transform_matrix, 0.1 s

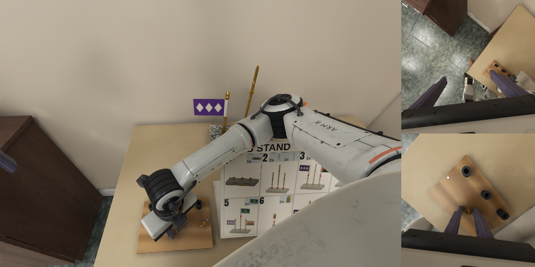R 315 -50 25, 0 0 -100, 26 -96 0, 33. L 399 222 371, 1 -1 -100, 35 -94 1, 128. Base. Head -28 46. Camera 141 -38 603, 61 -33 -72, -47 -88 0
right matrix: 0.965 0.263 0.001 0.315 0.263 -0.965 -0.002 -0.050 0.001 0.002 -1.000 0.025; gripper: 0.033
left matrix: 0.938 0.347 0.006 0.399 0.347 -0.938 -0.005 0.222 0.004 0.007 -1.000 0.371; gripper: 0.128
base: 0.000 0.000 0.000
head: -0.489 0.804

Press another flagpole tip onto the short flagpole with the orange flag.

right matrix: 0.965 0.262 0.002 0.315 0.262 -0.965 -0.001 -0.050 0.001 0.002 -1.000 0.025; gripper: 0.000
head: -0.487 0.803
